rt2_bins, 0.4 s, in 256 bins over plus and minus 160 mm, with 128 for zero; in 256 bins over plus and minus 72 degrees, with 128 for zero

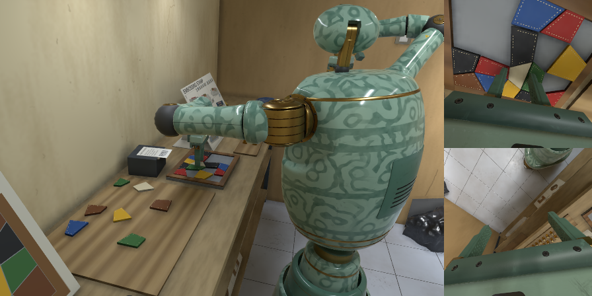R 307 -363 311, 0 0 -100, 0 100 0, 110. L 530 156 33, 0 0 -100, -63 77 0, 41. Base. Camera -384 827 585, 69 -60 -40, -64 -77 4

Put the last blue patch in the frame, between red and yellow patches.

0 128 128 128 128 128 128 0 128 129 135 128 128 128 160 128 128 128
